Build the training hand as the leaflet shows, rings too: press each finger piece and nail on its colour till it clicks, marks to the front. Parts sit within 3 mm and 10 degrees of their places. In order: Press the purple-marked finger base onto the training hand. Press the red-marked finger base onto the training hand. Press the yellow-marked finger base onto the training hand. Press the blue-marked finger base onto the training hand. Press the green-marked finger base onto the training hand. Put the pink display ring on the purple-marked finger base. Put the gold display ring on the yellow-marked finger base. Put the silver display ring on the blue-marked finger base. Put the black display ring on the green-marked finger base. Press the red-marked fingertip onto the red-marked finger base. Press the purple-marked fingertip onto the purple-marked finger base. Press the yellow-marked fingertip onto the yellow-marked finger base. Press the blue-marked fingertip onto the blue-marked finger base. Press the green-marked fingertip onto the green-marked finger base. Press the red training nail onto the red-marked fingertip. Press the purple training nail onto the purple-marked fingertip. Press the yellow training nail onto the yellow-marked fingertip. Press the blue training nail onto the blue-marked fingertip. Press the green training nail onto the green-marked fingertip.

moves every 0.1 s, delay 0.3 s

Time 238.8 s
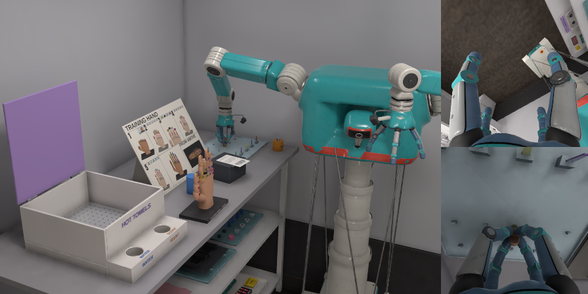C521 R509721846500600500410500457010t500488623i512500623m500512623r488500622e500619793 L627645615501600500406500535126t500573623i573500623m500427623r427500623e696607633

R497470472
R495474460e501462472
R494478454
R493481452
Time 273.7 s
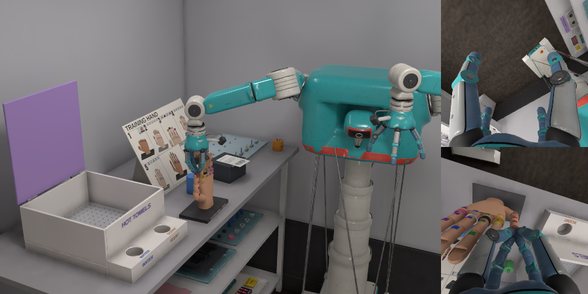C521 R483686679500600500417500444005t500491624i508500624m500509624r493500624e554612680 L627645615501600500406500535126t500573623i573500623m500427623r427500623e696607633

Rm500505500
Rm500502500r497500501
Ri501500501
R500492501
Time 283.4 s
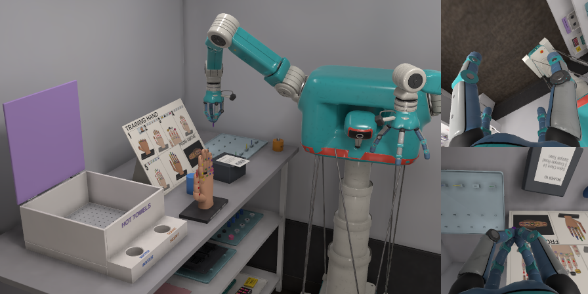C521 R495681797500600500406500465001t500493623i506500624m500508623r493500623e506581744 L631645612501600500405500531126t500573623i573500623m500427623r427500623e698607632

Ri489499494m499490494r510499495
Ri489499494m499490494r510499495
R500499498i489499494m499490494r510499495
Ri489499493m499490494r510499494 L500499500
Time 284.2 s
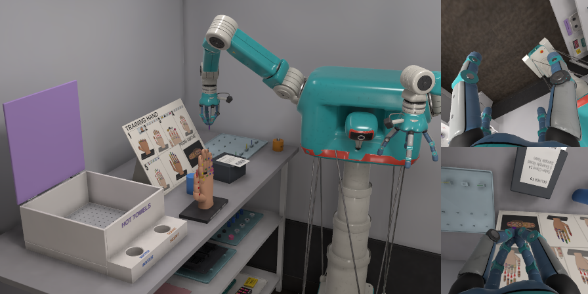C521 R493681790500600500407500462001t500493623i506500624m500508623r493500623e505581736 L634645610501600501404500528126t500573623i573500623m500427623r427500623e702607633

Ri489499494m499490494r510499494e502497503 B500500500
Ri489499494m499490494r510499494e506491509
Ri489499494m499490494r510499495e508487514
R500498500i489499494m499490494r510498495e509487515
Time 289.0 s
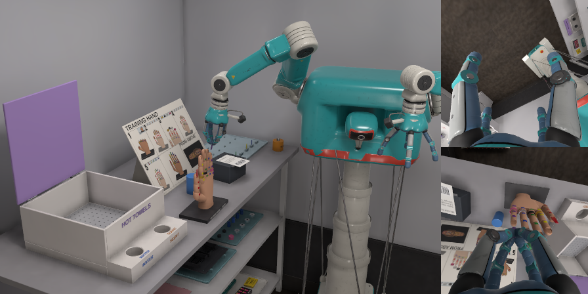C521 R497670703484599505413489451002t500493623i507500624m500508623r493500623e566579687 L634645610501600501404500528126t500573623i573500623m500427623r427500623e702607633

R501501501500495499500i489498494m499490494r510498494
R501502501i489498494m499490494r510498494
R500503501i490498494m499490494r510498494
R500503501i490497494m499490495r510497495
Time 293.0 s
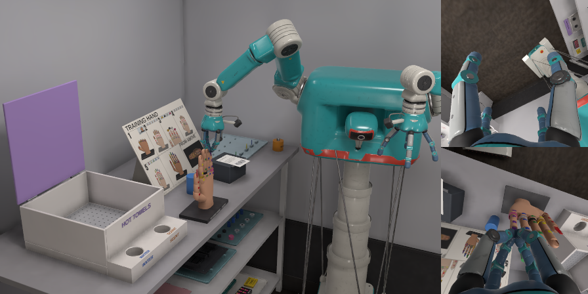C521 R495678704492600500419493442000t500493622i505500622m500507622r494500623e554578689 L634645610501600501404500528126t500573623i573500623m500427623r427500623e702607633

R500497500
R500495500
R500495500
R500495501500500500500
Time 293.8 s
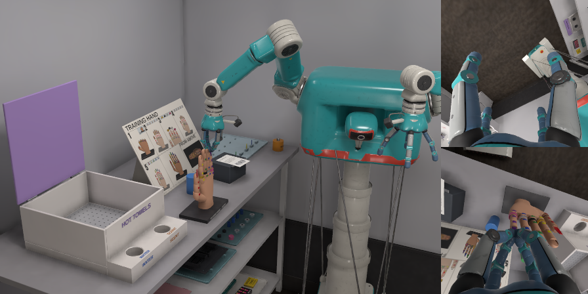C521 R495677704492600500419494442000t500493623i505500623m500507622r494500623e554578688 L634645610501600501404500528126t500573623i573500623m500427623r427500623e702607633

R501498501
hold
hold
hold
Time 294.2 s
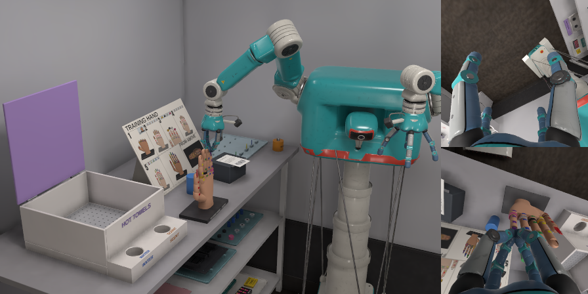C521 R495677704492600500419494442000t500493623i505500623m500507622r494500623e554578688 L634645610501600500404500528126t500573623i573500623m500427623r427500623e702607633

hold
Ri471500475m500473477
Rt500519485i472500475m500474477r528500476
Rt500510493i485500489m500486490r516500489
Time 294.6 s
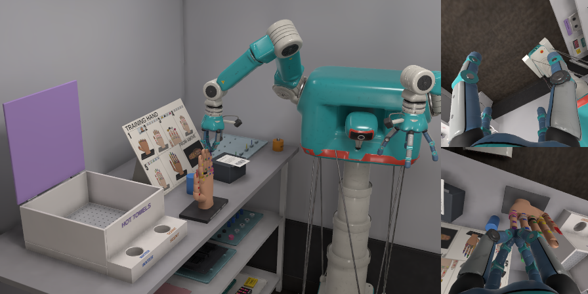C521 R495677704492600500419494442000t500493623i505500623m500507622r494500623e554578688 L634645610501600501404500528126t500573623i573500623m500427623r427500623e702607633

Rt500498500i501500500m500502500r499500500
Rt500497500i503500500m500503500r497500500
Rt500496500i504500500m500504500r496500500
R500499500t500496500i504500500m500505500r496500500
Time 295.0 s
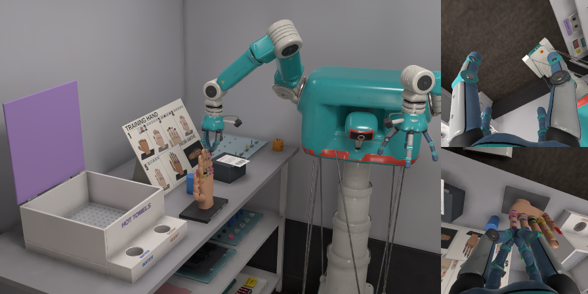C521 R495677704492600500419494442001t500493622i505500623m500507622r494500623e554578688 L634645610501600501404500528126t500573623i573500623m500427623r427500623e702607633

Rt500496500i507500500m500506501r494500500
Rt500497500m500506501
Rm500507502
R500495501
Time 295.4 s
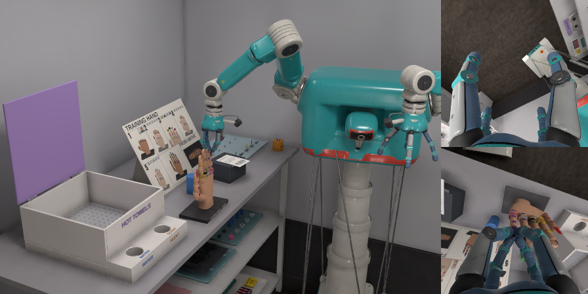C521 R495677704492600500419494442009t500488623i510500623m500510621r490500623e554578688 L634645610501600501404500528126t500573623i573500623m500427623r427500623e702607633

R500486500m500506502
R500476500m500505502
R500469502i499500500m500501501
R499468511t500500501m500498500
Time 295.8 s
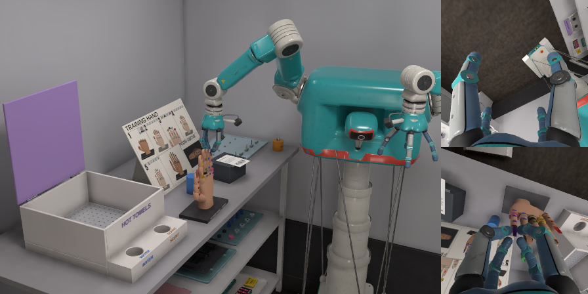C521 R495676704492600500418494442016t500486622i515500623m500515622r486500623e554578688 L634645610501600501404500528126t500573623i573500623m500427623r427500623e702607633

R497471525500501499500m500496500e501485515
R495482539500502499500e488483519
R493496549500502500500e476485521
R492504552500502500500e469488522
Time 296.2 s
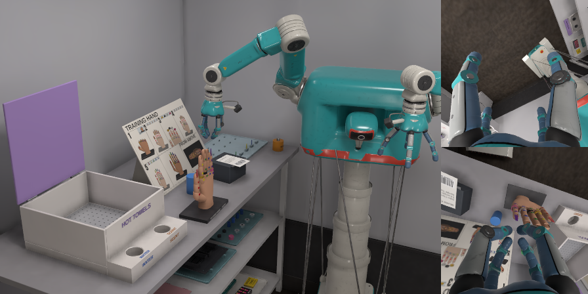C521 R495663707492600500418494442018t500486623i514500623m500517624r486500623e560574691 L634645610501600501404500528126t500573623i573500623m500427623r427500623e702607633

R493507553500503499500e466491525
R493507554500503499500e465492528
R493507553500503500500e465494530
R492506554500503500500e466496532
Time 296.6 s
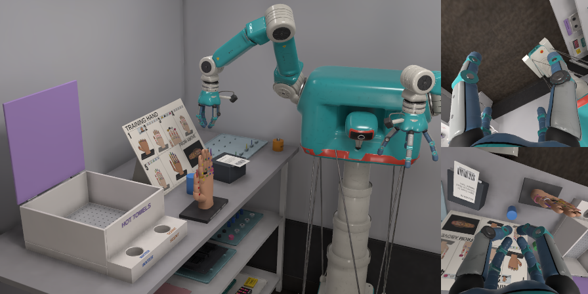C521 R492662724493600500417494445015t500486623i514500623m500514624r486500623e551568700 L634645610501600501404500528126t500573623i573500623m500427623r427500623e702607633

R492506553500503500500e467499533
R492507553501503499500e469502534
R493507553501503499500e470504536
R494507553500503500500
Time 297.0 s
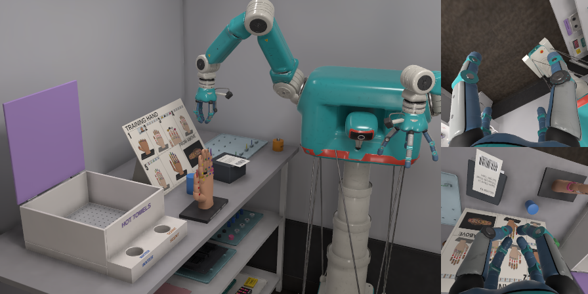C521 R488666751494600499414495449015t500486623i514500623m500514624r486500623e536565714 L634645610501600501404500528126t500573623i573500623m500427623r427500623e702607633

R495507553500503500500
R498509553500503499500
R503512552500503499500e474517530
R509514550501504499500e473522524
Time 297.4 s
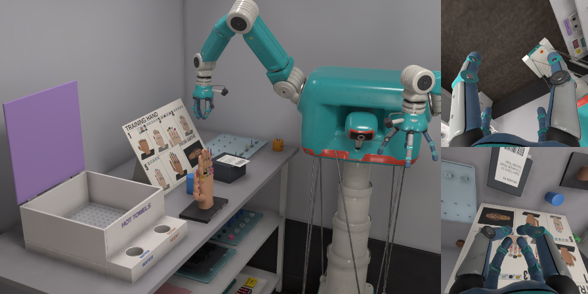C521 R485669774495600499412496453015t500486623i514500623m500514624r486500623e522566729 L634645610501600501404500528126t500573623i573500623m500427623r427500623e702607633

R515516548501504500500e476523525
R521518544500503500500e478524526
R527520540500503500500e480525526
R532522536501503499500e484524527
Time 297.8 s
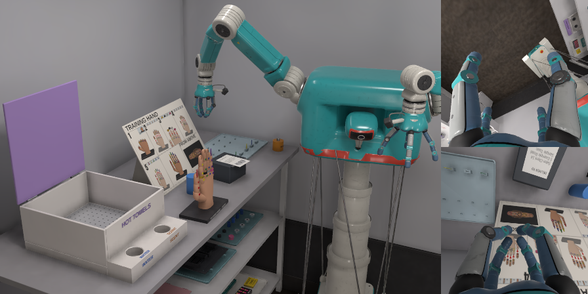C521 R488675796497600500409498458015t500486623i514500623m500514624r486500623e510573743 L634645610501600501404500528126t500573623i573500623m500427623r427500623e702607633

R537523531500503499500e485528526
R539523528500503500500e486531526
R540523527500503500500
R540523526500502499500
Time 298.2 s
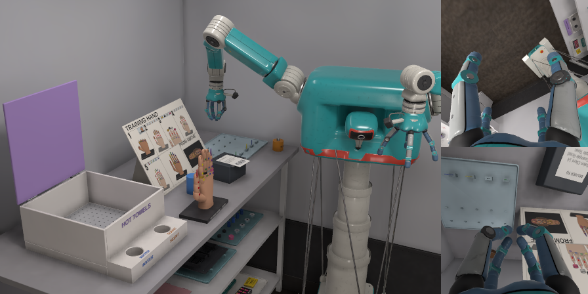C521 R500684813498600500408498462015t500486623i514500623m500514624r486500623e502584755 L634645610501600501404500528126t500573623i573500623m500427623r427500623e702607633

R541523526500502499500
R539524524501502499500
R536525522501502500500
R529525518500502500500
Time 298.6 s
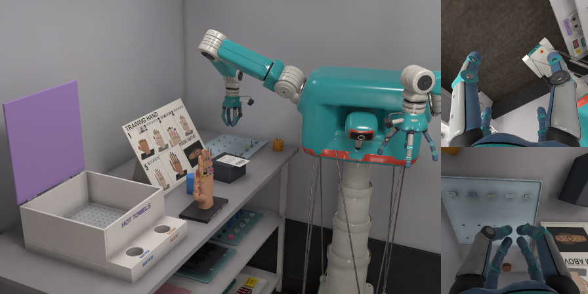C521 R518694824499600499406499465015t500486623i514500623m500514624r486500623e496598767 L634645610501600501404500528126t500573623i573500623m500427623r427500623e702607633

R519526512
R510524506
R504517502
R501510500
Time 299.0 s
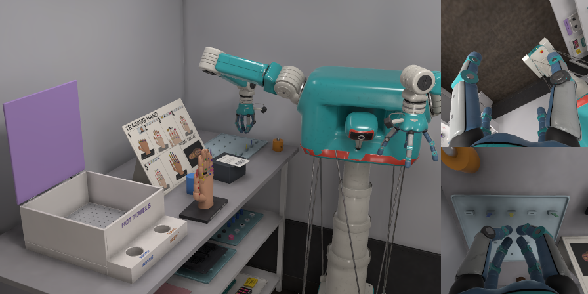C521 R532706833500600500405500468015t500486623i514500623m500514624r486500623e496616780 L634645610501600501404500528126t500573623i573500623m500427623r427500623e702607633

hold
hold
hold
hold
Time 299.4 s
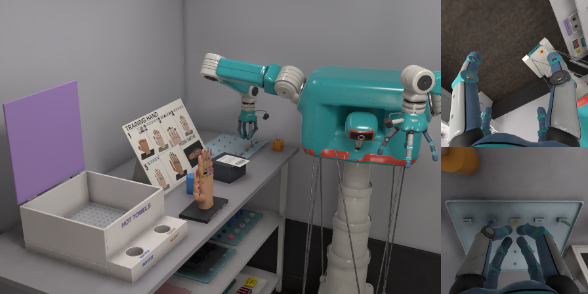C521 R534712834500600500405500468015t500486623i514500623m500514624r486500623e496623783 L634645610501600500404500528126t500573623i573500623m500427623r427500623e702607633

hold
R500505499500501500500t500499499i502500500m500501499r499500500
R499511498
R499515498t500499500
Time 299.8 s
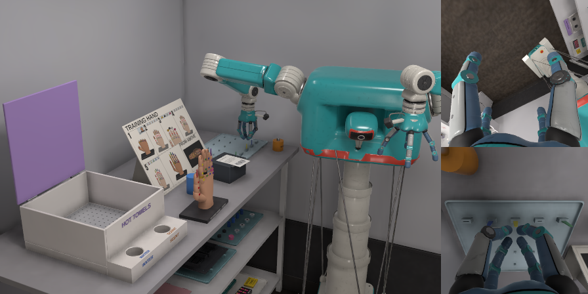C521 R534712834500600500405500468015t500486623i514500623m500514624r486500623e496623783 L634645610501600500404500528126t500573623i573500623m500427623r427500623e702607633

R500515500m500501500
R500512500
R500508500
hold
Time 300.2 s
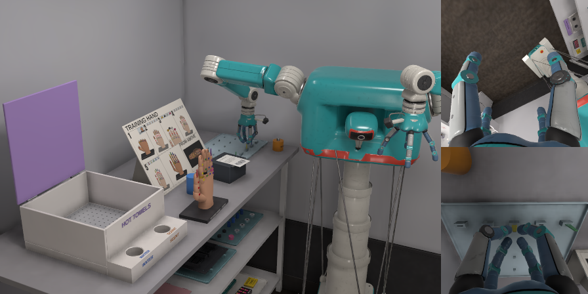C521 R534718833500600500405500469017t500485623i516500623m500515623r485500623e497625784 L634645610501600500404500528126t500573623i573500623m500427623r427500623e702607633

hold
hold
hold
hold
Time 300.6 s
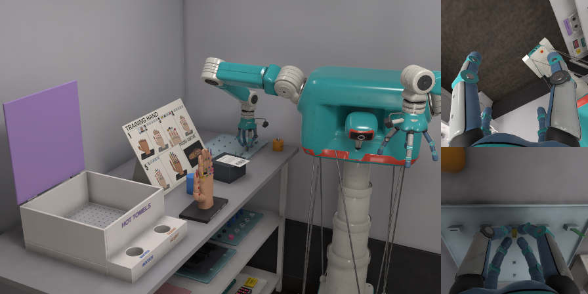C521 R534721833500600500405500469017t500485623i516500623m500515623r485500623e497628785 L634645610501600500404500528126t500573623i573500623m500427623r427500623e702607633

hold
R499499501
hold
hold
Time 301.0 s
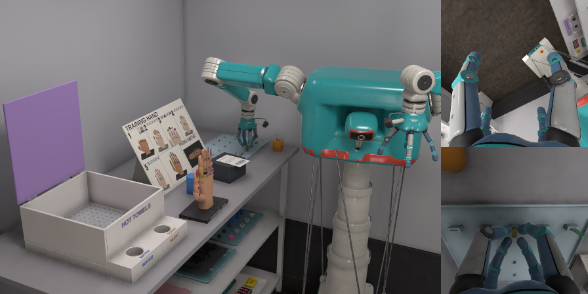C521 R534721833500600500405500469017t500485623i516500623m500515623r485500623e497627785 L634645610501600500404500528126t500573623i573500623m500427623r427500623e702607633

hold
Rt500505500i495500500m500496500r505500500
hold
Rt500505500m500496500
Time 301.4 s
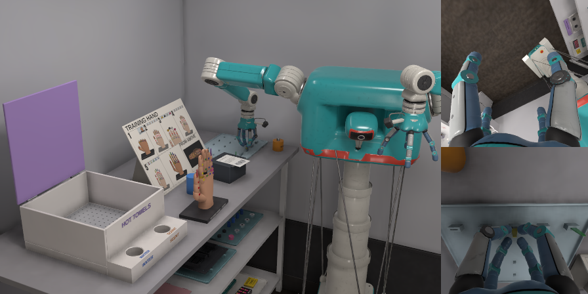C521 R533721833500600500405500469017t500485623i516500623m500515623r485500623e497627785 L634645610501600500404500528126t500573623i573500623m500427623r427500623e702607633

Rt500505500i495500500m500495500r505500500
Rt500505500i495500500m500495500r505500500
Rt500505500i495500500m500495500r505500500
Rt500501500i494500500m500495500r506500500
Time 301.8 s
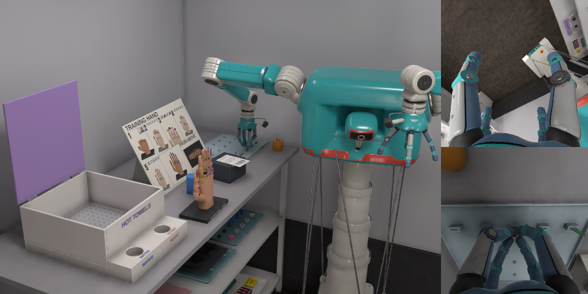C521 R533721833500600500405500469008t500490623i512500623m500512623r489500623e497627785 L634645610501600500404500528126t500573623i573500623m500427623r427500623e702607633

Rt500502499i498500499m500498499r502500499
Rt500506497i493500496m500493496r507500496
R500500500t500509495i489500493m500489493r511500493
Rr511500493
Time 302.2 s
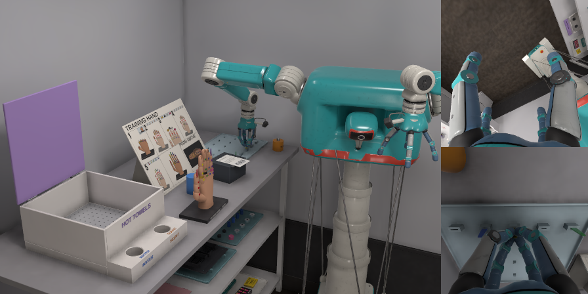C521 R533721833500600500405500469003t500492624i509500625m500509624r492500625e497627785 L634645610501600500404500528126t500573623i573500623m500427623r427500623e702607633

Re501494502
Rt500505497i493500496m500493496r507500496
Re502492503
R499500500500500499500e504492505
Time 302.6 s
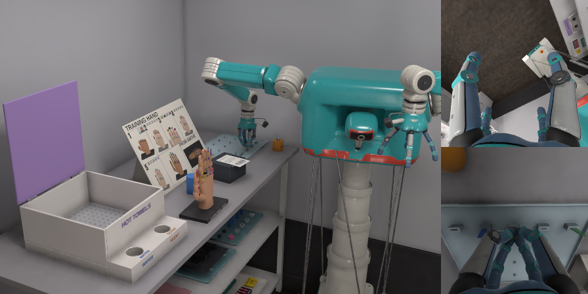C521 R533721833500600500405500469001t500493623i508500623m500508623r493500623e497627785 L634645610501600500404500528126t500573623i573500623m500427623r427500623e702607633

R500499500e504487505
Re504491505
hold
Re503493503
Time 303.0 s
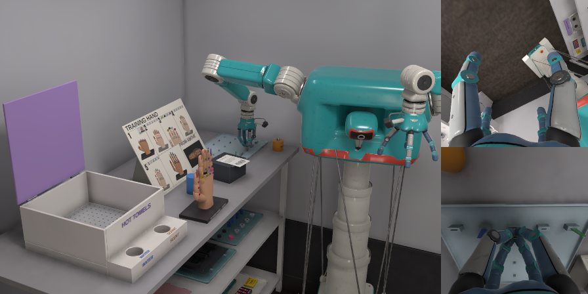C521 R533721833500600500405500469001t500493623i508500623m500508623r493500623e498625786 L634645610501600501404500528126t500573623i573500623m500427623r427500623e702606633

hold
Re505494506
hold
Re504493504
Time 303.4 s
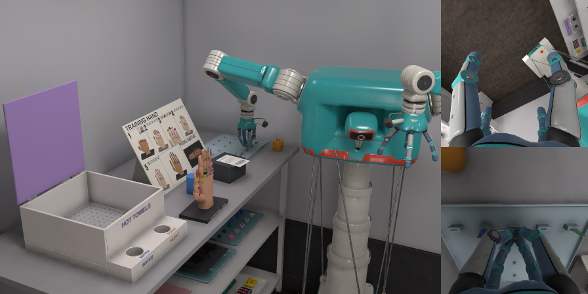C521 R533721833501600500405501469001t500493623i508500623m500508623r493500623e499621788 L634645610501600500404500528126t500573623i573500623m500427623r427500623e702607633

R500500500e505493505
R500498500e505493505
R500492500e501494500
R500484500
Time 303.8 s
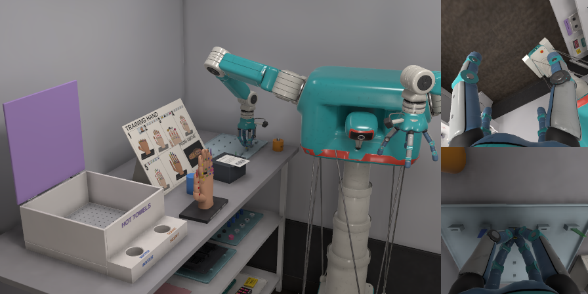C521 R533721833500600500405500469001t500493623i508500623m500508623r493500623e501619790 L634645610501600500404500528126t500573623i573500623m500427623r427500623e702607633

R500474500
R499466500
R491460494500499501500
R480458488
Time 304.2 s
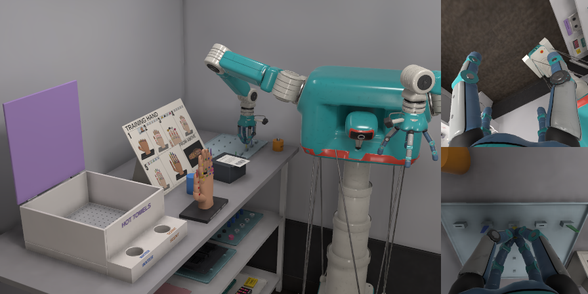C521 R533716833500600500405500469001t500493623i508500623m500508623r493500623e501616789 L634645610501600500404500528126t500573623i573500623m500427623r427500623e702606633

R469464481
R461472476500500501500t500507496i491500495m500491495r509500495
R458476474m500490495r510500495
R458476475501500501500m500491495r509500495e489505449
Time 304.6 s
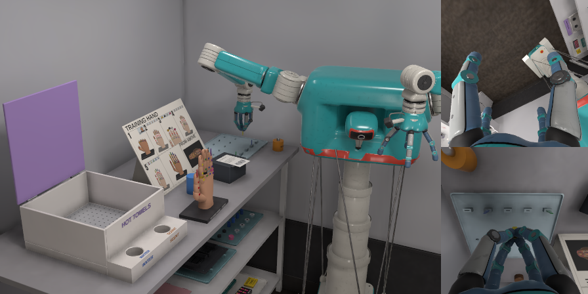C521 R529701831499600501405500469001t500493623i508500623m500508623r493500623e495612777 L634645610501600500404500528126t500573623i573500623m500427623r427500623e702607633

R458476474501499502500t500506497i493500496m500492496r508500496e493507451
R459477473
R461477470
R464477466500500502500t500505497m500493496r507500496
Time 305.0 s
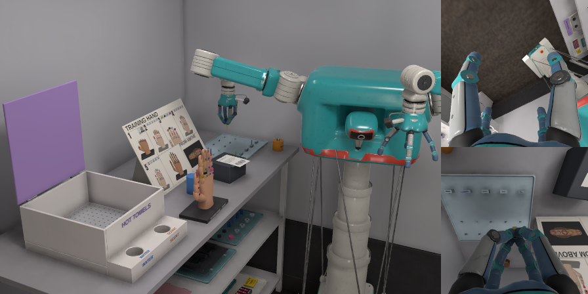C521 R509688818498600502405499468001t500493623i508500623m500508623r493500623e489613754 L634645610501600500404500528126t500573623i573500623m500427623r427500623e702607633

R469478461
R474479458500499502500
R480481454501499502500
R486483451501499502500
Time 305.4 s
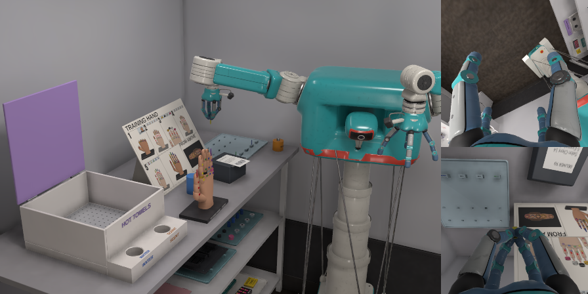C521 R492679804495600503405497468001t500493623i508500623m500508623r493500623e489614733 L634645610501600500404500528126t500573623i573500623m500427623r427500623e702607633

R493485449
R498487447500500502500
R501489446500500502500e534507451
R503489447501499501500
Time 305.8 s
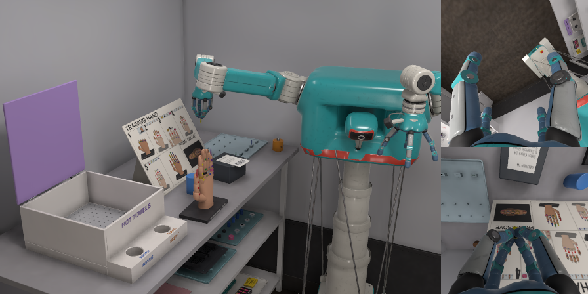C521 R484671783493600504406495467001t500493623i508500623m500508623r493500623e496614711 L634645610501600500404500528126t500573623i573500623m500427623r427500623e702607633

R505490447501499501500
R505490446
R504490447500500502500
R504490447
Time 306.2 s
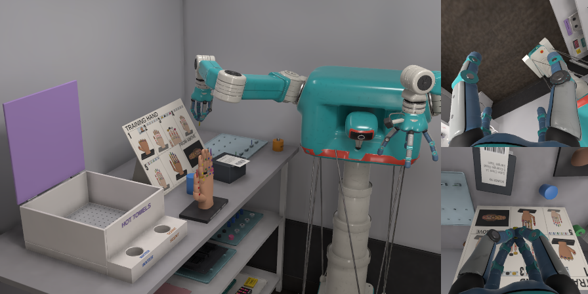C521 R484667759490599506406493466001t500493623i508500623m500508623r493500623e511617690 L634645610501600500404500528126t500573623i573500623m500427623r427500623e702607633

R505489447500499501500
R504489447500499501500
R504490447500499501500
R504490447501500501500
